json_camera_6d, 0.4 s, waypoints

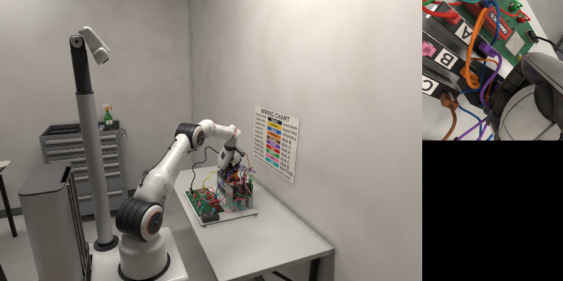R 150 183 1576, 54 48 69, -77 60 19, 0, tips 30 62 114, 24 68 177, 9 61 106, -14 57 94, -32 55 85. Base. Camera 814, -1 -96 -29
{"arm": {"position": [0.150, 0.183, 1.576], "rotation": [0.330, 0.638, -0.696, -0.775, 0.604, 0.187], "gripper": 0.000, "thumb": [0.030, 0.062, 0.114], "index": [0.024, 0.068, 0.177], "middle": [0.009, 0.061, 0.106], "ring": [-0.014, 0.057, 0.094], "little": [-0.032, 0.055, 0.085]}, "base": [0.000, 0.000, 0.000]}

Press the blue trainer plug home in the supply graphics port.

{"arm": {"position": [0.149, 0.188, 1.578], "rotation": [0.331, 0.640, -0.694, -0.775, 0.604, 0.187], "gripper": 0.000, "thumb": [0.031, 0.063, 0.114], "index": [0.023, 0.074, 0.178], "middle": [0.009, 0.062, 0.106], "ring": [-0.014, 0.057, 0.095], "little": [-0.032, 0.056, 0.085]}, "base": [0.000, 0.000, 0.000]}
